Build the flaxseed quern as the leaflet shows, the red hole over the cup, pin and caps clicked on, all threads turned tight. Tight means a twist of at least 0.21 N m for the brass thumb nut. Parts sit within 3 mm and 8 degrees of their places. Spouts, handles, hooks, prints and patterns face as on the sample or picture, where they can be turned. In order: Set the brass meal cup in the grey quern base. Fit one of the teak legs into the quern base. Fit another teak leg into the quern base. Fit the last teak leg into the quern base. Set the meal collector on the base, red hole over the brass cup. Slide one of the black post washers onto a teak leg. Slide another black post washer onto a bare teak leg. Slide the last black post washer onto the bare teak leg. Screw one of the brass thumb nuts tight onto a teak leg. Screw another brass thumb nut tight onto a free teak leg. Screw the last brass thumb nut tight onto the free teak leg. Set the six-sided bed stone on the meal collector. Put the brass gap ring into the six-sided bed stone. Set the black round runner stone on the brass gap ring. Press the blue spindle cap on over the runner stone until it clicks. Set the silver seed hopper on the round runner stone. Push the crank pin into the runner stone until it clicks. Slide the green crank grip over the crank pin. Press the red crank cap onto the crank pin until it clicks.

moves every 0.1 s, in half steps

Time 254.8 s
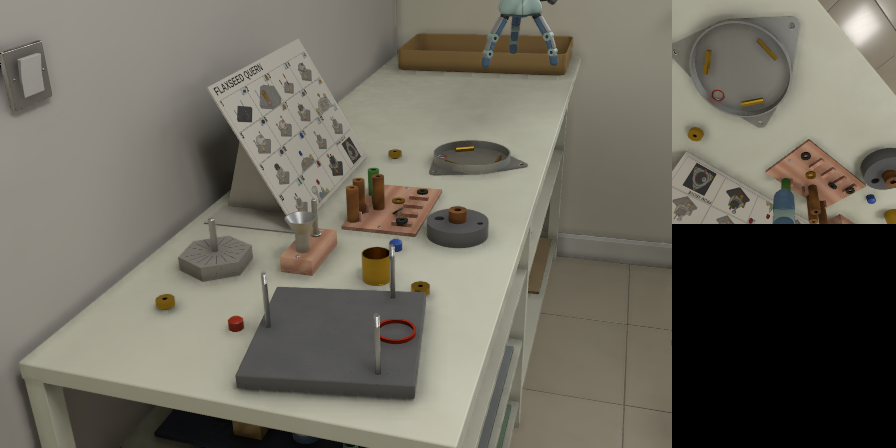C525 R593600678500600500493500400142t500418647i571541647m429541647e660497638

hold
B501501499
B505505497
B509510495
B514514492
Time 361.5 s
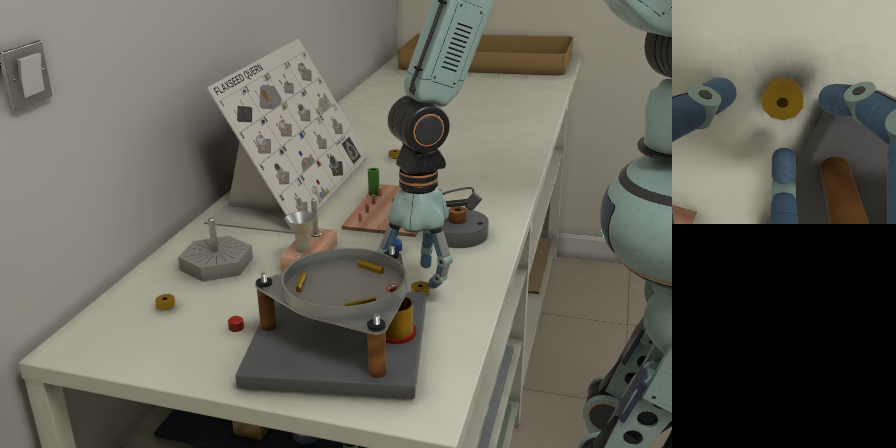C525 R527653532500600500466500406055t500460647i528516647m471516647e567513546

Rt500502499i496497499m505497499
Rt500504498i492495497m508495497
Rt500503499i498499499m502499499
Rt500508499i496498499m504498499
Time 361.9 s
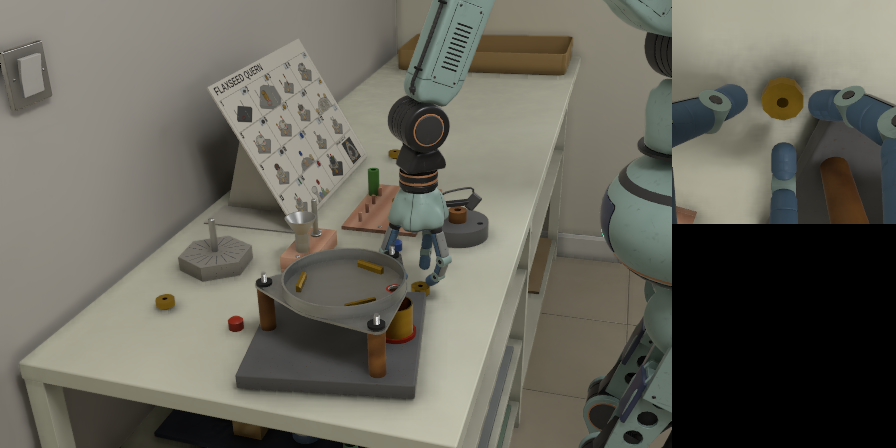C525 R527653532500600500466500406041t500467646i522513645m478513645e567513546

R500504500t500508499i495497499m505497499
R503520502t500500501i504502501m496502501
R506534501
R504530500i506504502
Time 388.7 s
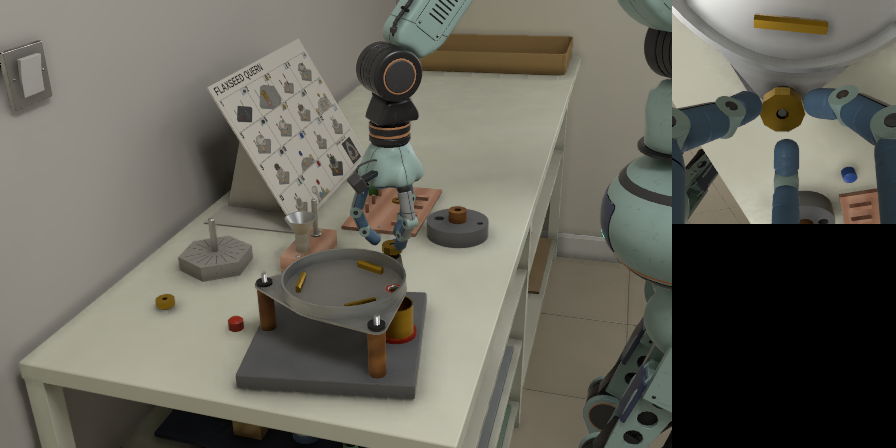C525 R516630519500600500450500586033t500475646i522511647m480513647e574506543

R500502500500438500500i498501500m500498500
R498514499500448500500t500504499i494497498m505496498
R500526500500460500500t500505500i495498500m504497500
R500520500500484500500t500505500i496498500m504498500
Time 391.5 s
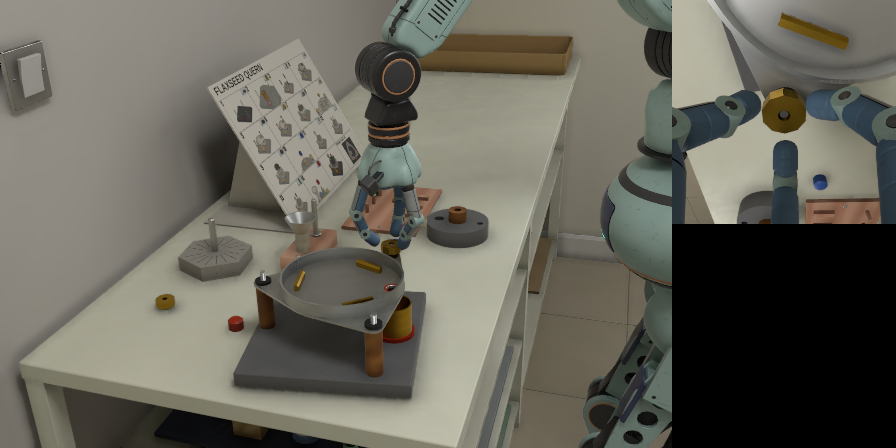C525 R516630520500600500436500577035t500475647i522512646m479514647e574506543

R500514500500456500500t500505499i494497498m505496498
R500526500500464500500t500505500i496498500m504497500
R499520502500484500500t500505500
R500506500500510500500t500504501i502501501m498501501
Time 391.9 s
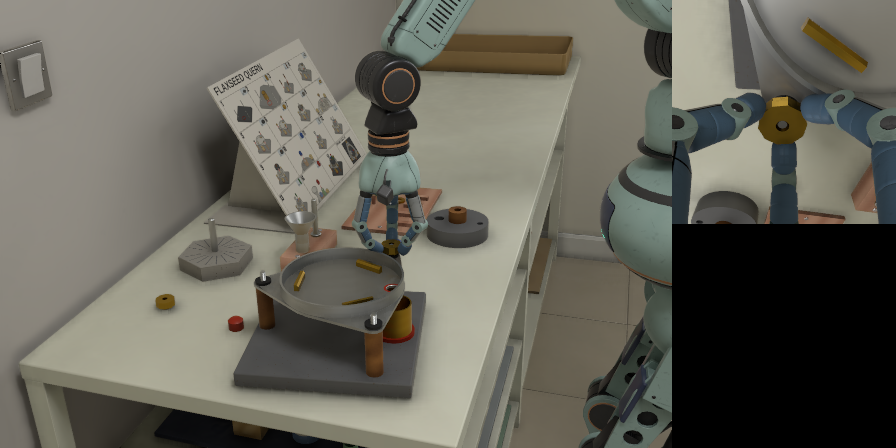C525 R516633520500600500420500560028t500478647i519510646m481511647e573508543

R500504500500550500500t500511495i488493494m513492493
R500504500500584500500t500522488i473485483m527484482
R498502499500598500500t500530480i463480470m536477469
R498500499500602500500i463483472m532475472
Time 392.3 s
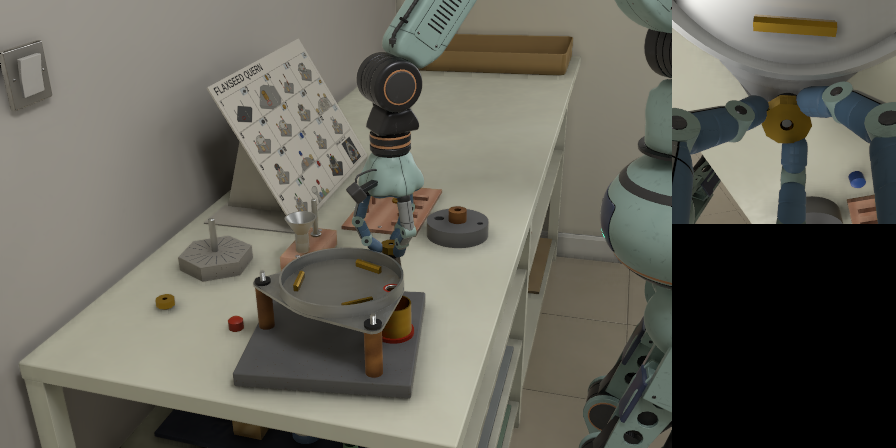C525 R516634520500600500467500594025t500481645i523504645m490516644e573508543

R496500500500606500500t500528482i459487471m527472474
R496498500500598500500i456492472m521471477
R497498501500562500500t501527483i453496472m517468478
R502498501500524500500t501527483i456501473m516464477
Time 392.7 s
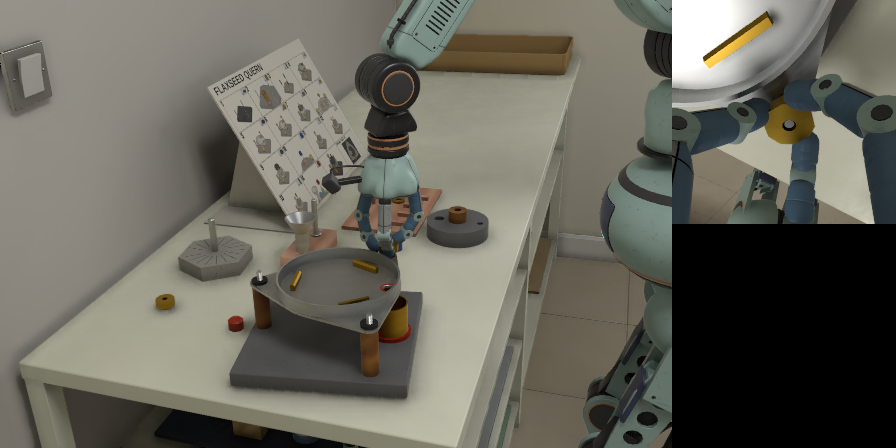C525 R515634519500600499520501598024t500483644i522496643m496519642e572508543

Rt501526483i456503473m515462476
Rt501526484i456504474m514460476
Rt502526483i455506473m513459475
R501494503t501520488i461499477m516467478
R501482503502496501500t500507497i488498496m507488495
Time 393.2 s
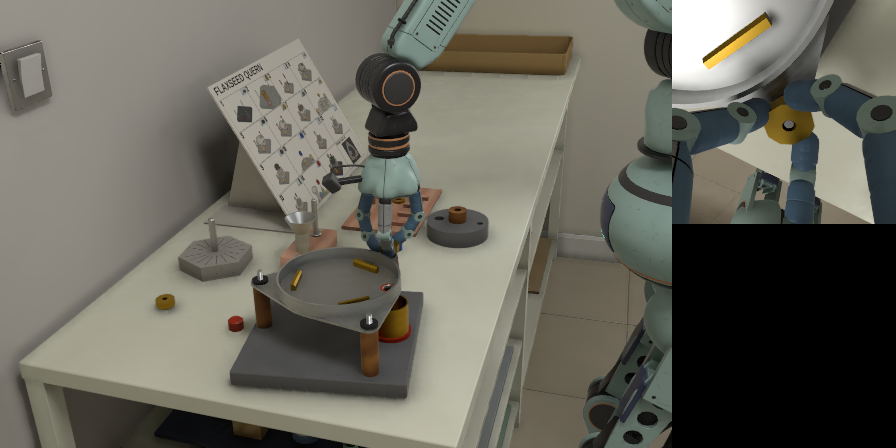C525 R516634519500600499521501598024t500483644i522496643m496519642e572508543

R499472502502488501500t500499500i501500500m499501500
R496472503t500498500i502502500m497502500
R494480506500494500500t500498499i502502499
R497498505501472498500t500497500i503505501m493501501
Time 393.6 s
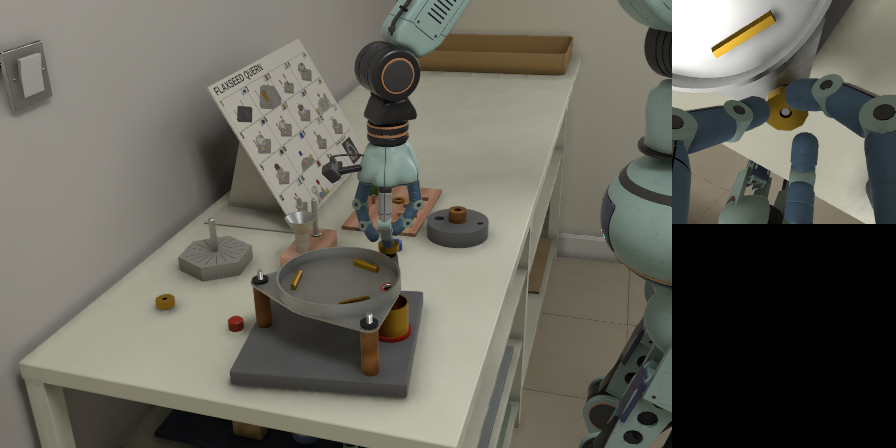C525 R515629520500600500515500599027t500480645i523497643m494520642e574506544

R497502501500448500500t500496501i500509502m490496503
R499500497500438500500i499510502m489496503
R500500500500436500500t500497502i498510502m491495503
R500502500500436500500t500498501i499507501m493496501
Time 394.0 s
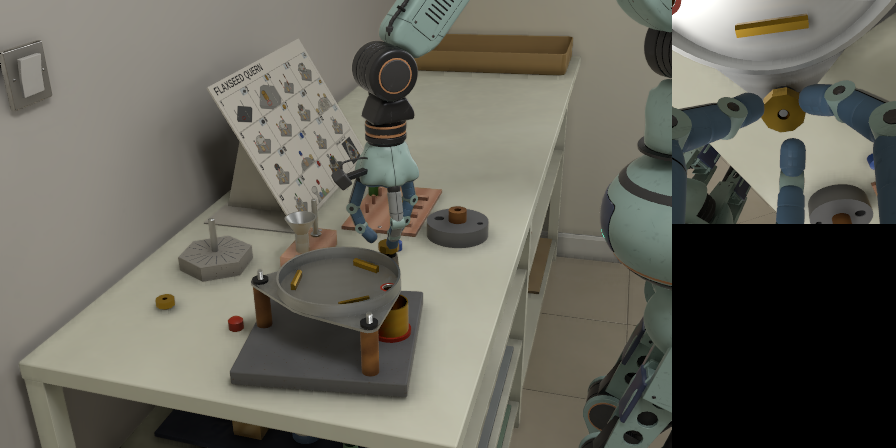C525 R515630520500600500472500596032t500476646i523507646m483516645e574507544

R500502500500436500500t500498501i499505501m496497501
R500500500500436500500m497498501
R500502500500438500500t500500501m499499500
R500514500500448500500t500505499i494497498m505496498
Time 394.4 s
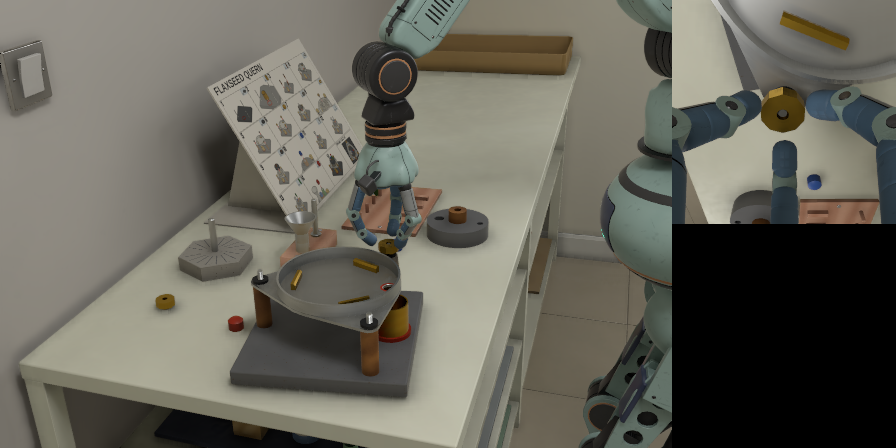C525 R515630520500600500435500576034t500475647i522512646m478513647e574507543

R500524500500462500500t500505500i496498500m504497500
R500518500500484500500t500505500
R502508501500508500500t500501499i499500500
R502504501500548500500t500513493i485491492m516491491
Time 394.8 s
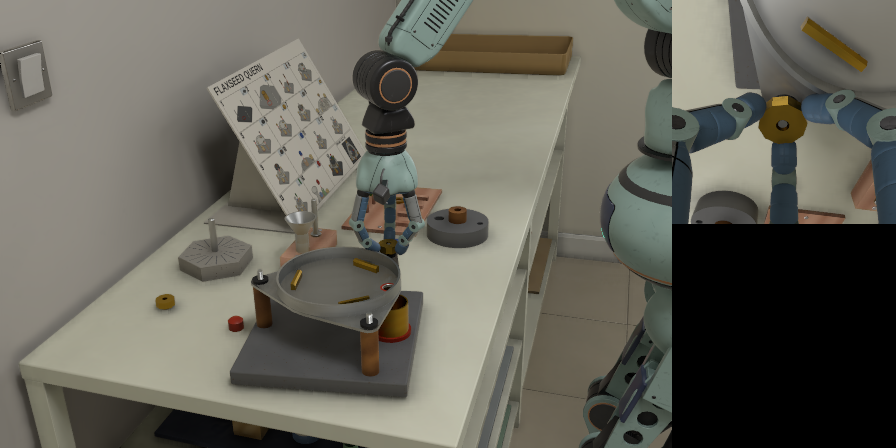C525 R515633520500600500421500562028t500478647i519511646m481511647e572508543

R500504500500584500500t500524486i471483480m529483479
R500502500500598500500t500530482i464480471m534478471
R498500499500602500500i463483472m529475473
R496500500500604500500i460487472m523472477
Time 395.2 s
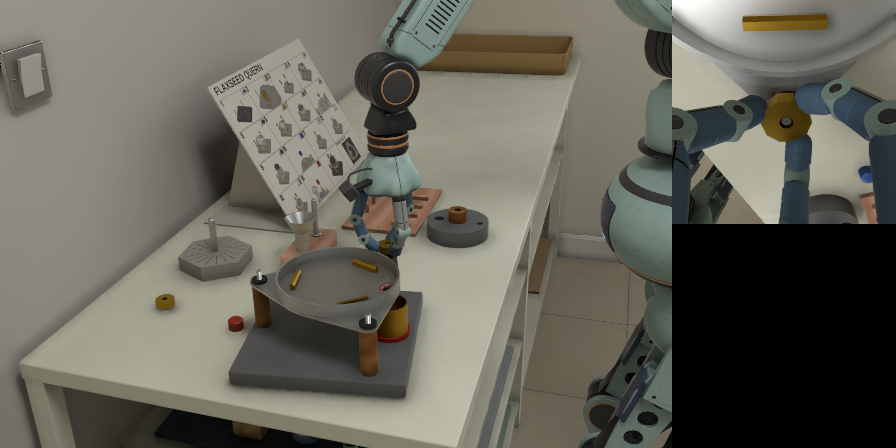C525 R515634521500600500477500597025t500480645i524502645m494517643e572508543

R494500499500596500500i457492472m518470478
R496500500500562500500i453496471m515470479
Rt501527483i453500471m514467479
R503498502t501527483i455502473m513464478
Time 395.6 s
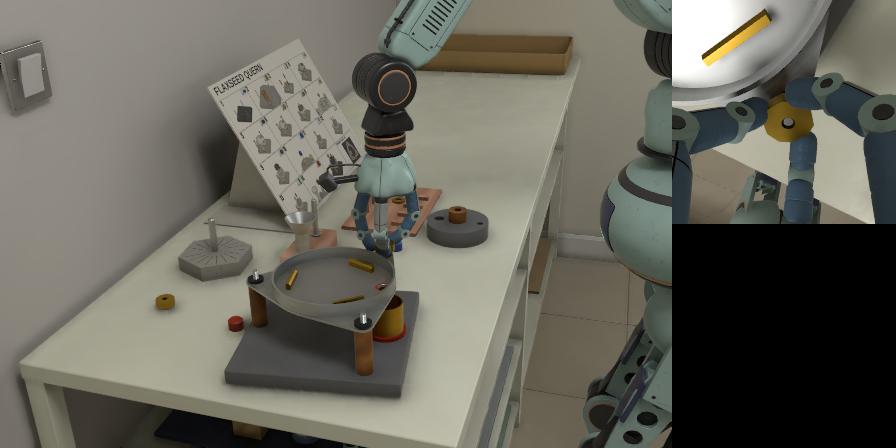C525 R514634520500600499522501598024t500482644i523496644m496518642e572509543

Rt501527483i454504473m513463477
Rt502527483i454505472m513461476
Rt502527483i453506472m513460476
R499496502t501521488i459500476m515468479
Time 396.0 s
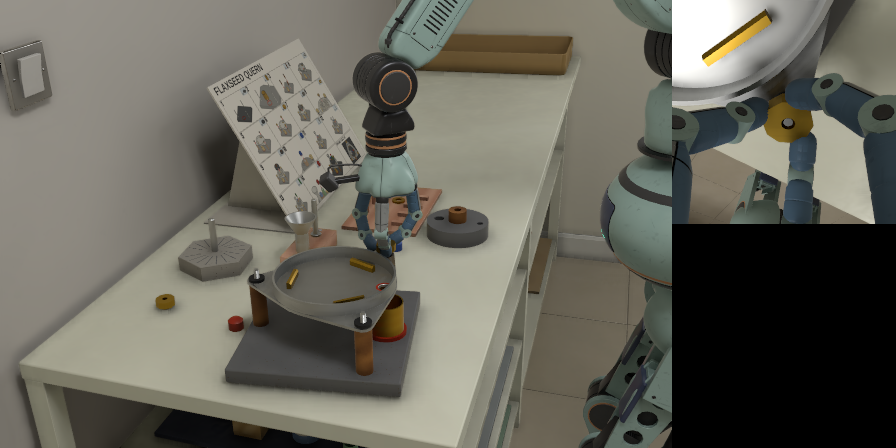C525 R515634520500600499522500598024t500482644i523497644m495518642e572509543

R496482503500494500500t500508497i485498495m507489495
R493470505500480500500t500499500i501500500m499501500
R493470505502448501500t500497500i503501500m498501500
R499480502501416503500t500496499i504502499m497502499
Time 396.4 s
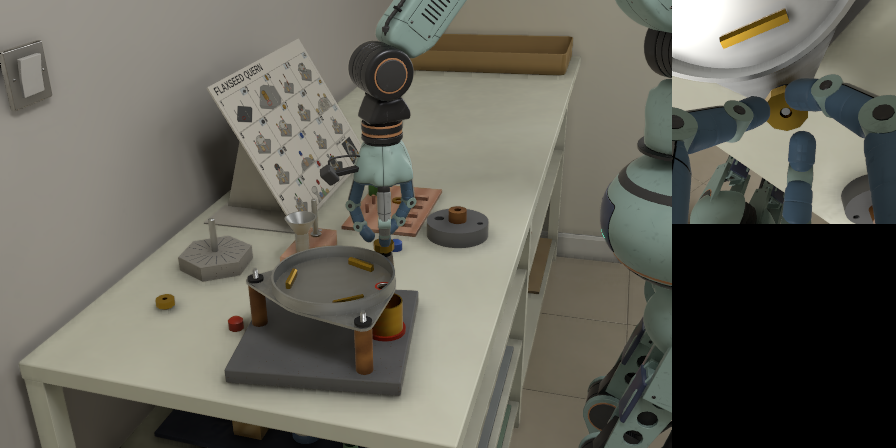C525 R513629521500600500493500600026t500480645i524497644m494518642e573507544

R501498498500400500500t500492501i505510502m487501503
R498502499500396500500t500493501i503512502m485499503
R500500500500394500500i501511502m486498503
R502498501500396500500t500497501i499509501m491497502
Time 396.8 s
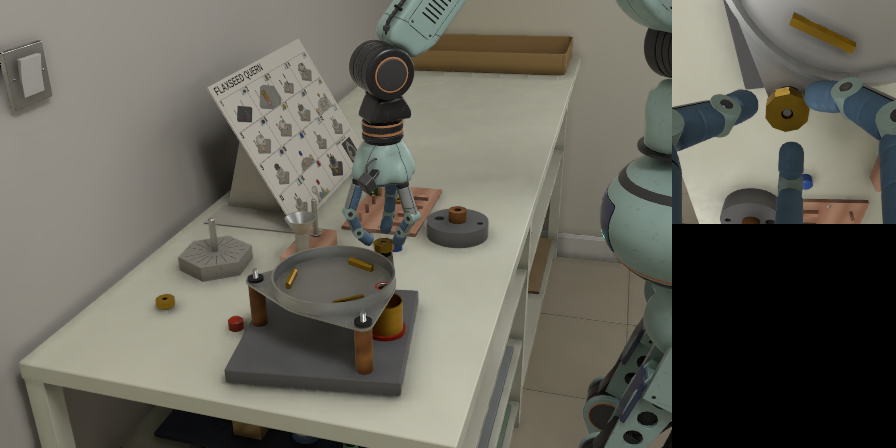C525 R514629521500600500425500566039t500472646i527509646m479517645e573507544

R500500500500396500500t500498501i499506501m494498502
R500500500500396500500i499504501
R500500500500396500500
R500500500500396500500i500501500
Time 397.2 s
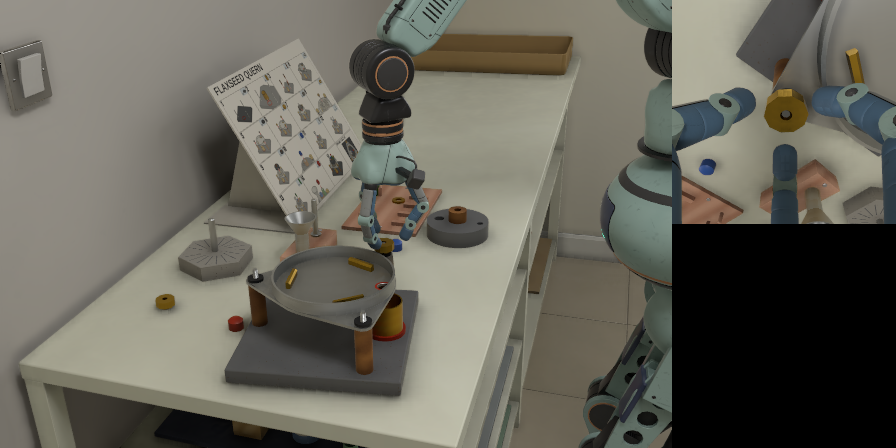C525 R514629521500600500400500503043t500471646i526514647m475515647e574507544

R500500500500394500500
R500500500500394500500
R500498500500396500500
R500498500502396501500
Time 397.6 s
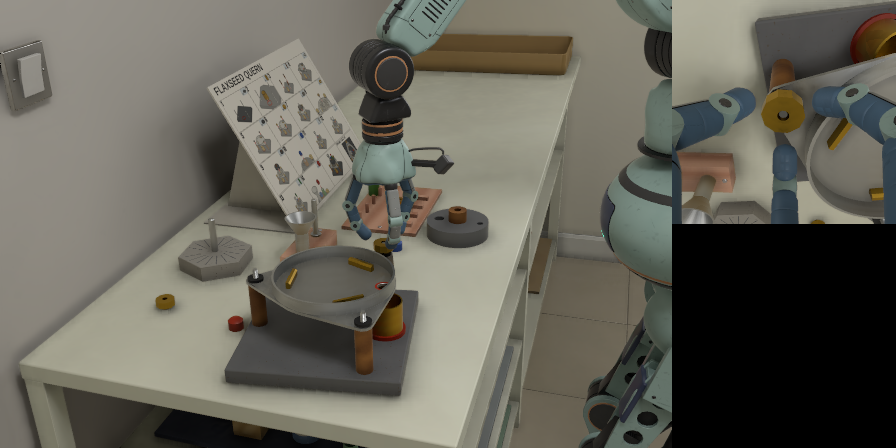C525 R514629521500600500428500431043t500471646i526514646m475515647e574507544

R500500500502394501500
R500500500500394500500
R500500500500394500500
R500498500500396500500
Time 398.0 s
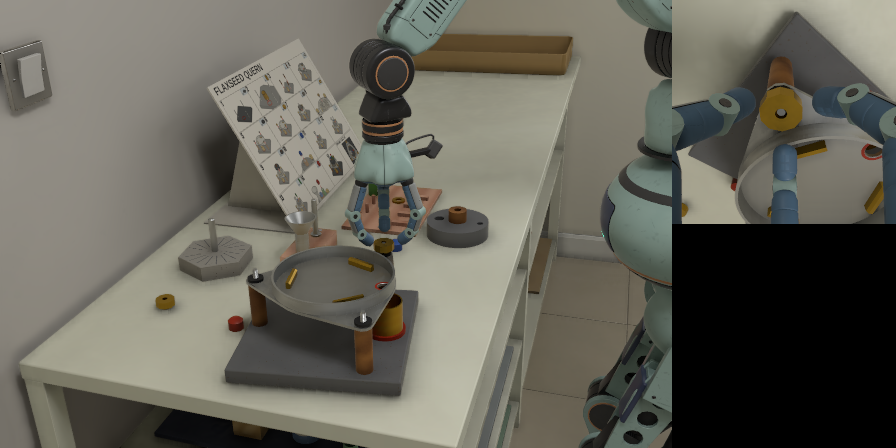C525 R514629521500600500499500400043t500471646i526514646m475515647e574507544

R500498500500396500500
R500500500500396500500
R500500500500396500500
R500500500500396500500
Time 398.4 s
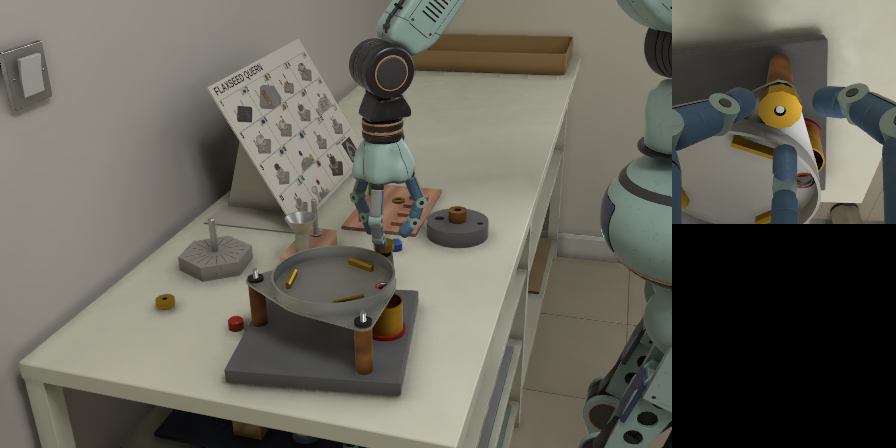C525 R514629521500600500576500435043t500471646i526514646m475515647e574507544

R500498500500396500500
R500500500502400501500
R500500500511430497500
R500500500521462491500
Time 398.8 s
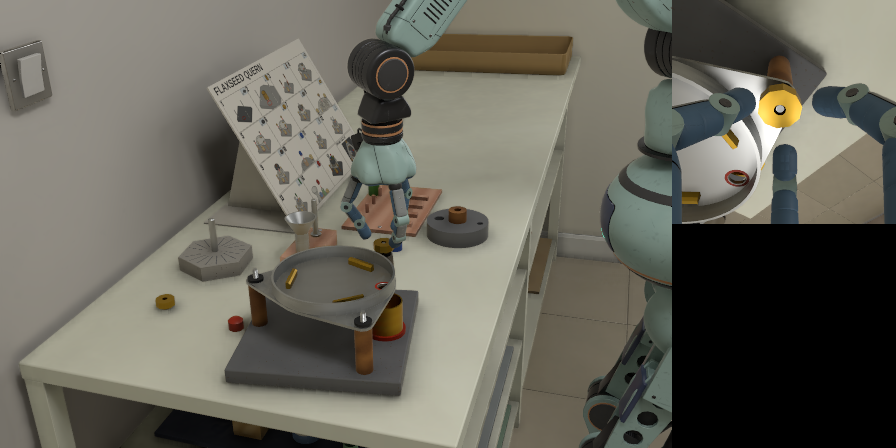C525 R514629521501600506600499491043t500471646i526514646m475515647e573507543

R501500498526478490500
R500502500526482490500
R499500502526482490500
R500500500525482489500
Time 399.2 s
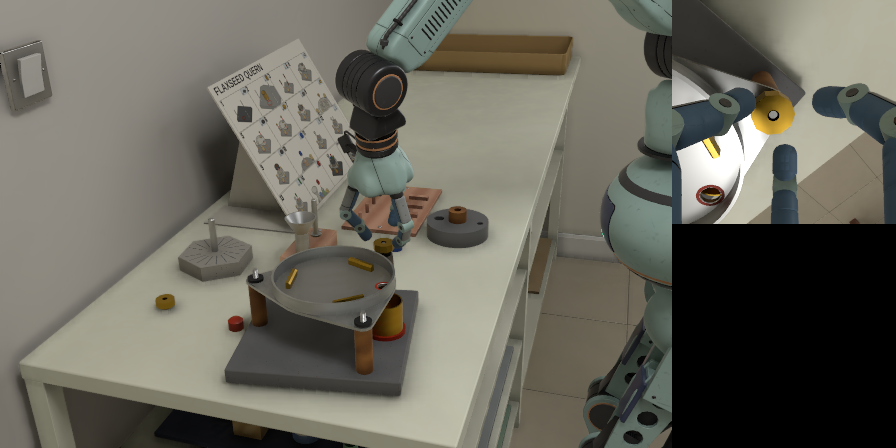C525 R514628522507596526599491505043t500471646i526514646m475515647e571512537

R500500500526482487500
R500502500524482486500
R500502500524482486500
R500504500524482486500
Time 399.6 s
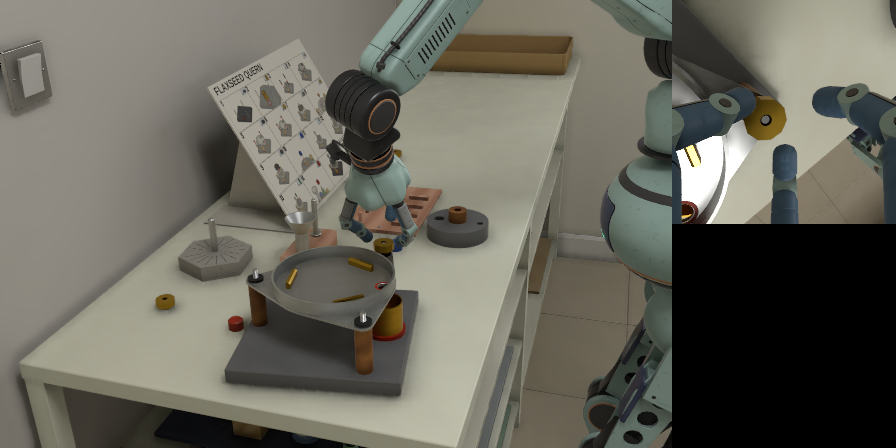C525 R514628522512589544596479516043t500471646i526514646m475515647e568519530

R500516500516488488500
R500526500507496495500
R500520500503498499500
hold
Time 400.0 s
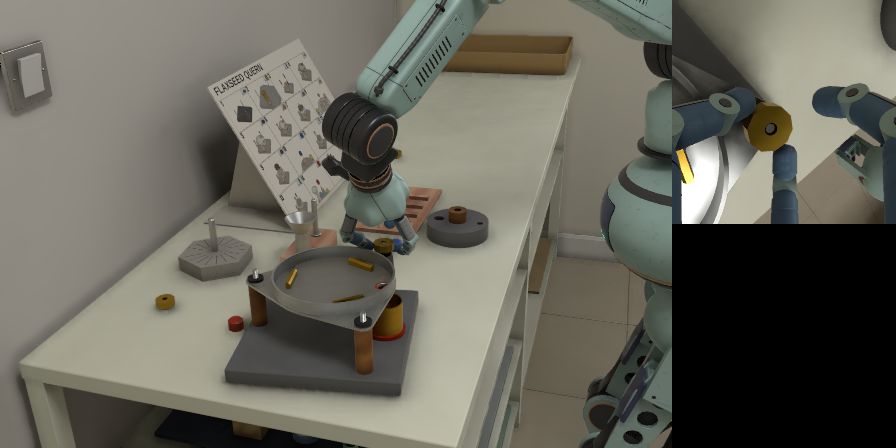C525 R514632523514586550595474519043t500471646i526514646m475515647e565525527

R500500500500500500500
R500500500
Rt500504500i496498500m503497500
R499498502t500508498i490495497m510493496
R498498503t500504500i496498500m504497500
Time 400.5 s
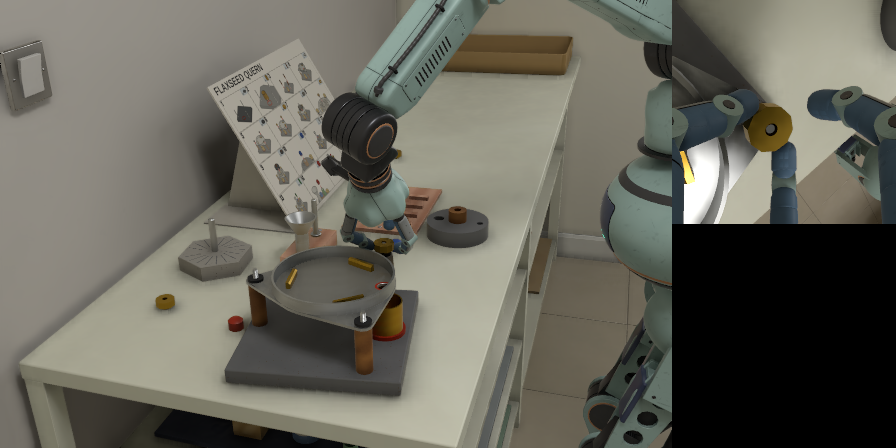C525 R514632523514586550595474519034t500474646i520512645m479512646e565525527

R498498503t500499500i497498500m504498500
Rt500505498i497498499m505497498
Rt500518492i481489489m521487488
Rt500529485i469482478m533481476
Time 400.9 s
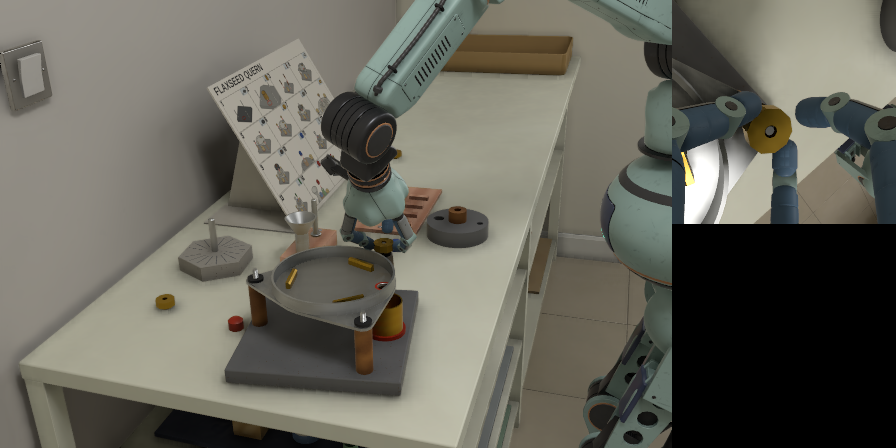C525 R514632523514586550595474519028t500475646i515508644m480512646e565525527

Rt500531483i470483476m536478472
R502496501500502500500t500530483i482490486m534476472
R502496501500516500500t500526485i497499501m531474474
R502496501500532500500t500522488i507505511m526474479
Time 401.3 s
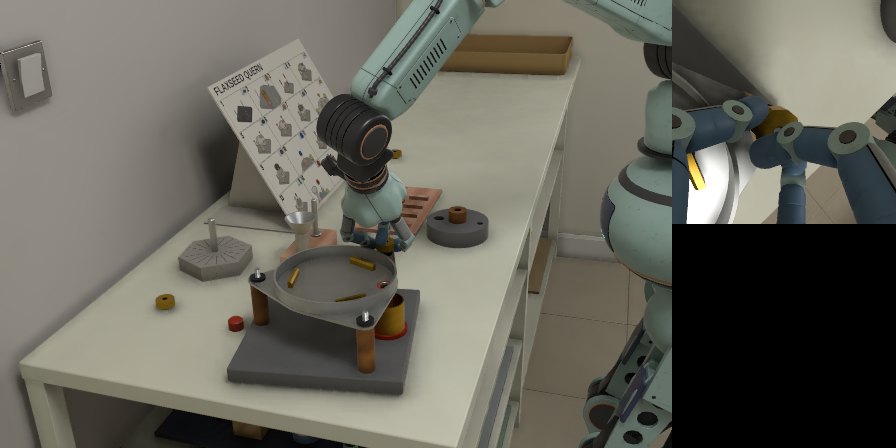C525 R514633523517586549596475510021t500480644i489494626m486517645e565526527

R500496500498536499500t500518491i511507512m520475483
R502496501499538497500t500514494i513507512m514475488
R502496501501540498500t500510496i517509513m506478492
R500498500501540498500t500519491i507503506m516472484
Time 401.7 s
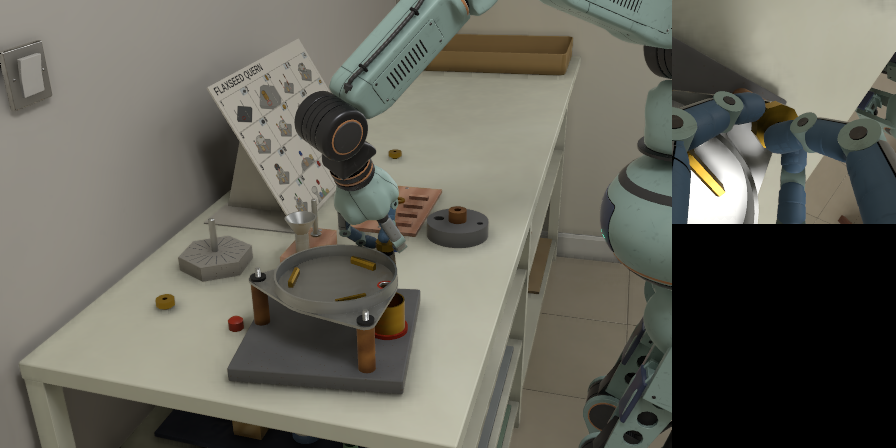C525 R514632523529586543596475487017t500478646i495498633m486517646e561530529

R502500501498540499500t500529483i490494490m527469473
R502500501498540499500t501524487i489495490m520473481
R502500501501540498500t501517492i496499497m511476488
R502498501501540498500t501510496i516508513m502477493
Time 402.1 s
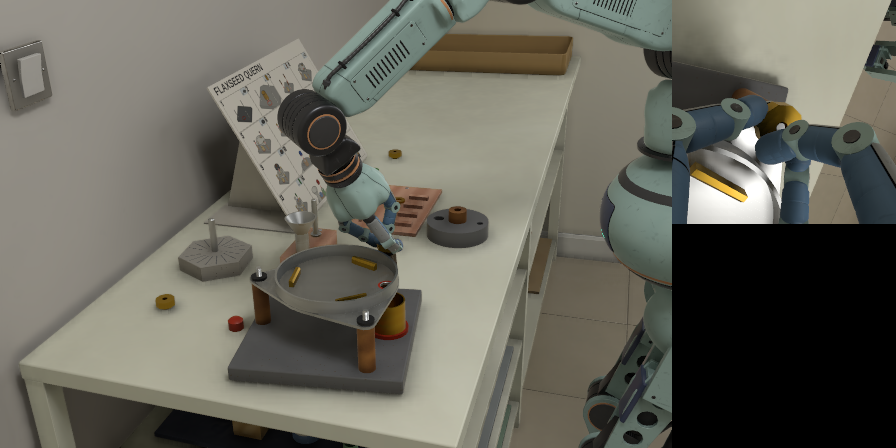C525 R514633522541586531586475456018t500479645i491496629m489518645e558534532

R502496501498540499500t501506498i522511516m498481496
R502498501498536499500t501504499i518511512m496485498
R500500500500524500500t501503499m494489499
Rt500503499i509505504m494490499
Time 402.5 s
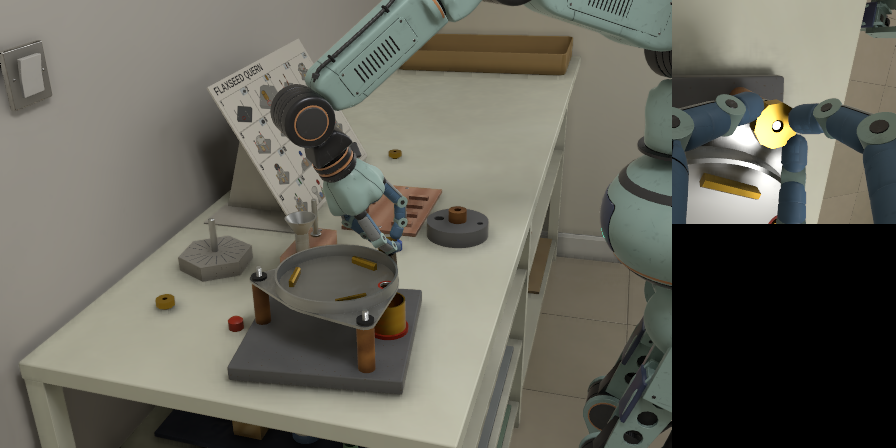C525 R515632522546586522576475440021t500477646i509507642m487516646e557535536

Rt500502499i507503503m495492499
Rt500505498i504501502m497490499
Ri499499499m501493498
Rt500502500i498499499m500498500
Rt500499500i499500499m499501500
Rt500496500i502502500m497502500
